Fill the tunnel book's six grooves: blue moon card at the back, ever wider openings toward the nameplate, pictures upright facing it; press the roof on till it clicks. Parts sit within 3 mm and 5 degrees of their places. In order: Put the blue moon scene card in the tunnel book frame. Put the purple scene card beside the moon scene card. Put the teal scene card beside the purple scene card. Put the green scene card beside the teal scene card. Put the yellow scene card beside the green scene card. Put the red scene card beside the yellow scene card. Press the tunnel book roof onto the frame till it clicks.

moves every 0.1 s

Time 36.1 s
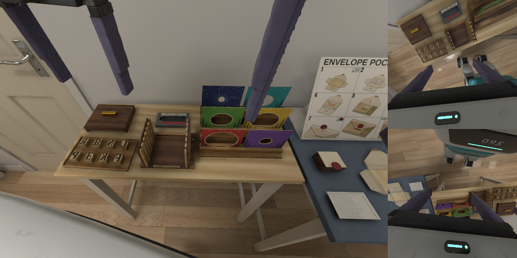C550 R530536278500600500404500528128e595482241 L450547313500600500596500472128e390484269

hold
B505500504
B518500515
B532501526
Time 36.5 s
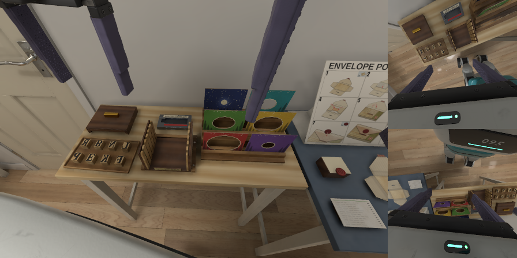C549 R530536278500600501404500528128e595482239 L450547314500600501596500472128e390484269

B540501531
B536501528
B522500518
hold
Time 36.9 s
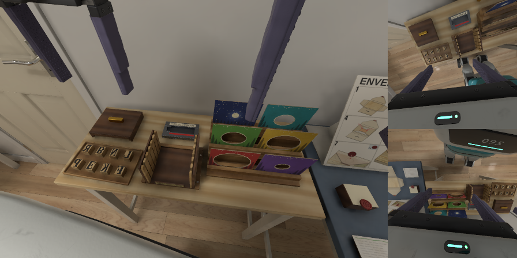C550 R530536278500600499404500528128e595482240 L450547313500600500596500472128e390484268

hold
hold
hold
hold
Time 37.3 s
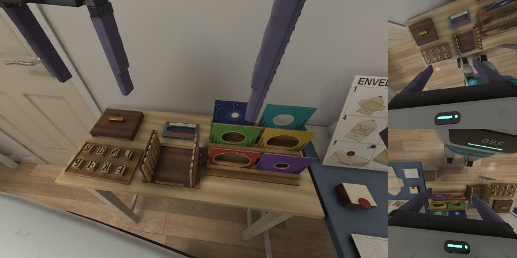C550 R530536278500600500404500528128e595482241 L450547313500600500596500472128e390484268

hold
hold
R500500501
R499501506500503501500
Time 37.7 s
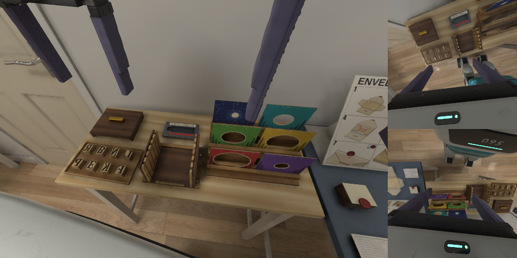C550 R530536278500600500404500529128e595482241 L450547313500600500596500472128e390484269

R497502516500508501500
R494503528500514502500e492506517
R492506538499520503500e490510525
R493511547499525503500e487513528
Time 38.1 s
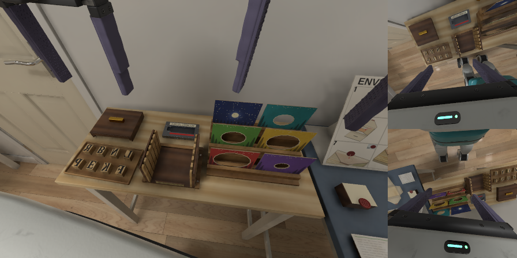C550 R528538292496600499415497552128e592484248 L450547313500600500596500472128e390484269

R495517554499529502500e484516531
R496522559499532502500e482520533
R498528560500534501500e480522532
R501534558500535499500e480525530
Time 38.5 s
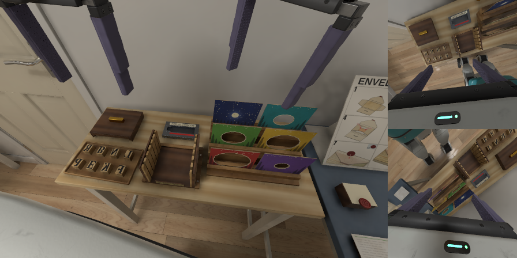C550 R526549317494600499450498587128e583493263 L450547313500600500596500472128e390484269

R504536554500535498500e479527528
R505537547501532498500e480526525
R506536539501528498500e483525520
R506531531501524497500e485522515
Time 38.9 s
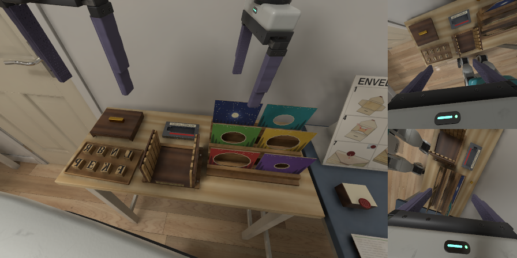C550 R529565337497600500495500600128e573505274 L450547313500600500596500472128e390484269

R506525523501519497500e488517510
R504517515501513498500e492511506
R502509508501507499500e496506503
hold
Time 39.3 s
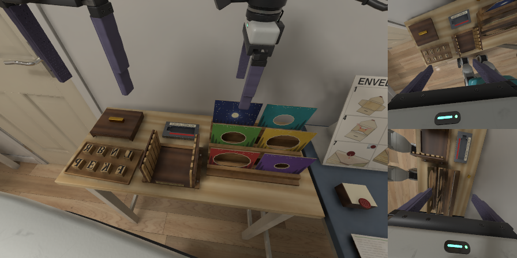C550 R530572342500600500512500599128e569510278 L450547313500600500596500472128e390484269

R500501500
hold
hold
R500500500501500500460 L494501501
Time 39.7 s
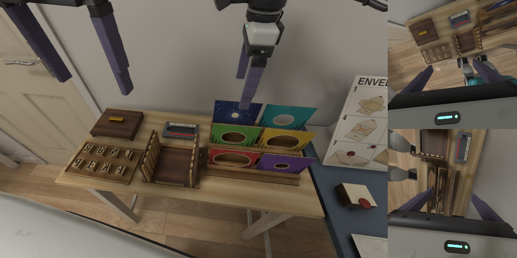C550 R530572342500600501512499599128e569510278 L450547313500600500596500472128e390484269

R500501500500500500460 L486501502
R500502500500500500460 L474502503
R499503500 L464504505
R500504500500500500460 L458504505
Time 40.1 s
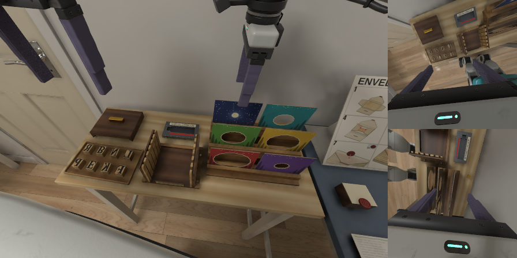C550 R530573342500600501512499599087e570510278 L437548315501600500596499472128e382490266

R500505500500500500460 L456504505
R500505500500500500460 L455504506
R500505500500500500471 L455504506
R500505500 L460504505
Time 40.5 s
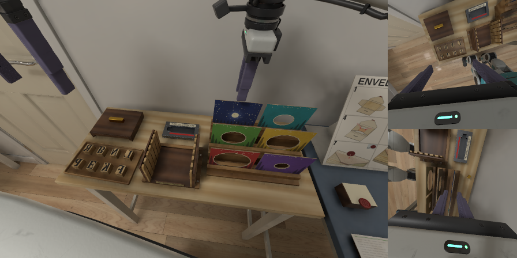C550 R530575342500600501512499599030e570511278 L418550317501600500596499472128e372504263

R500504500 L466504504e490518494
R501503500 L476502503e495507493
R501503500 L485501502e498501495
L493500501
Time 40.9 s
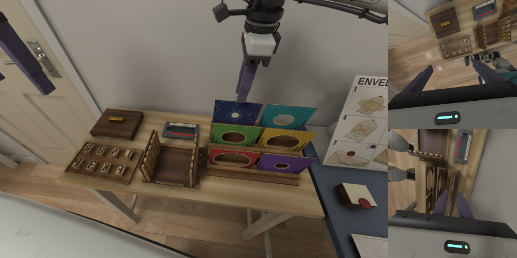C550 R530577342500600501512499599030e571512278 L408551318501600500596499472128e368510261

hold
L500500500
hold
hold
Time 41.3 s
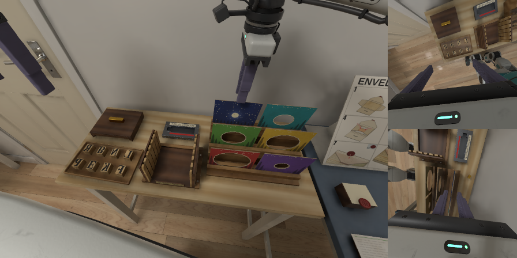C550 R530577342500600501512499599030e571512278 L408551318500600500596500472128e368510260

R499506500
R499512500
R500517500
R500519500
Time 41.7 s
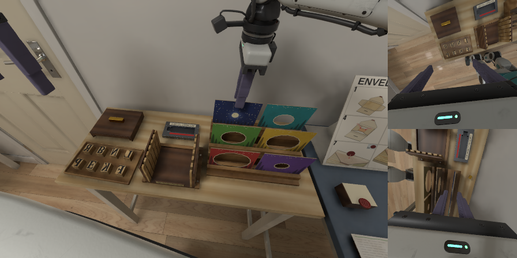C550 R530582342500600501512499599030e571514279 L408551318500600500596500472128e368510260

R500515500
R500509500
R500504500
hold
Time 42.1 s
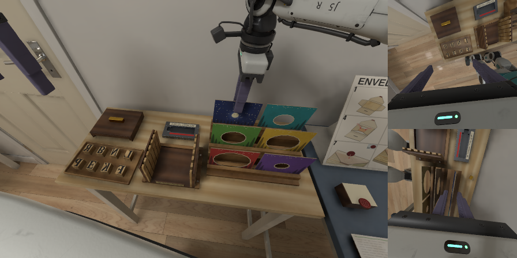C550 R530586342500600501512499599030e572516279 L408551318500600500596500472128e368510260

hold
R500500500500500500470
hold
hold
hold
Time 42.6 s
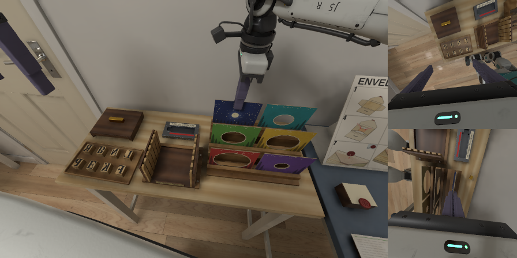C550 R530586342500600501512499599001e572516279 L408551318500600500596500472128e368510260

hold
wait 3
R500492500
R499483499
R496470498
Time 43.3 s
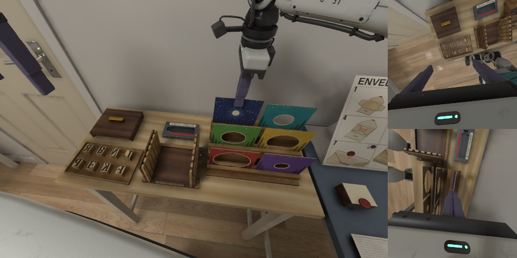C550 R530582342500600502512499599001e572515279 L408551318500600500596500472128e368510260

R493460496500501500500
R483458492500502500500
R472463487499503500500
R464469483499503500500
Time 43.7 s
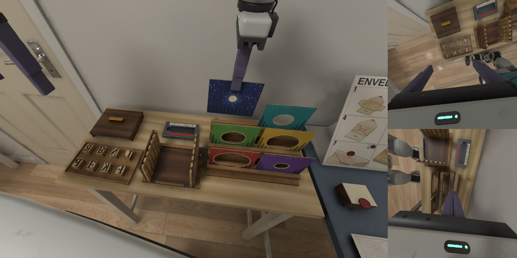C550 R522565339500600501515499599001e565507277 L408551318500600500596500472128e368510260

R460476481499502500500
R458485479500502500500
R456494479500503500500
R458508480499503500500
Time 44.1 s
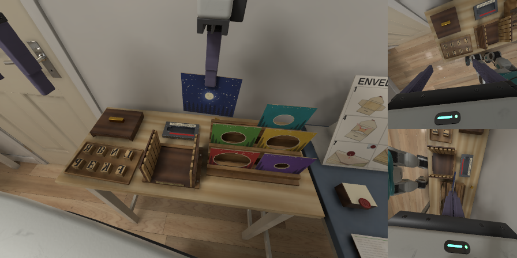C550 R504558329500600501518499598001e555502276 L408551318500600500596500472128e368510260

R462520482499502500500
R473529487500502501500
R484533493e498508504 L500500500
R493527497
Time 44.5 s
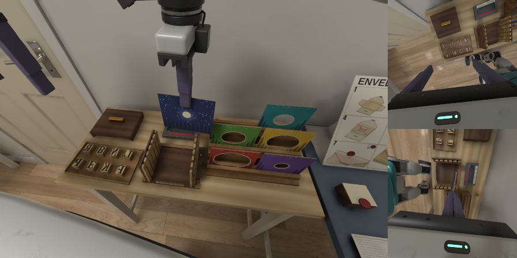C550 R491569323500600500521500598001e551505277 L408551318500600500596500472128e368510260

R497517498
R500507500
R501502500
hold
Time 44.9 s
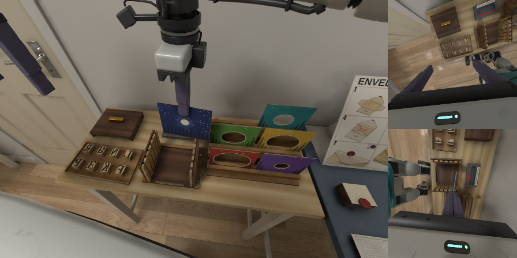C550 R491574323500600500521500598001e551507278 L408551318500600500596500472128e368510260

R500500500
B500500501
B505500511
B513500525
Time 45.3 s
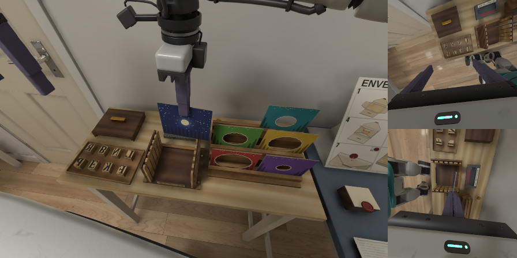C550 R491574323499600501521500598001e552507277 L408551318500600500596500472128e368510261

L499501501 B519501535
R499501502 B518501533
B510500520
R501499498 L501499499
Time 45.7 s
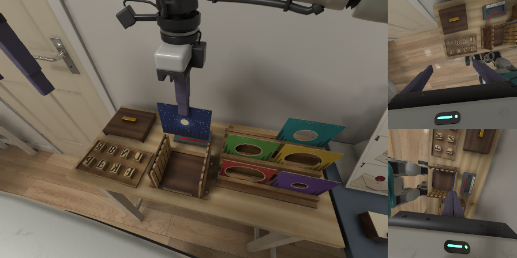C550 R490574323500600500521500598001e551507277 L408552318500600500596500472128e368510260

hold
hold
hold
hold
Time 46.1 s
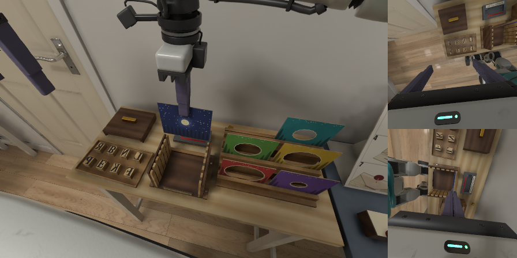C550 R491574323499600500521500598001e551507278 L408551318500600500596500472128e368510260

hold
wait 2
R500510501
R500520501
R500521501
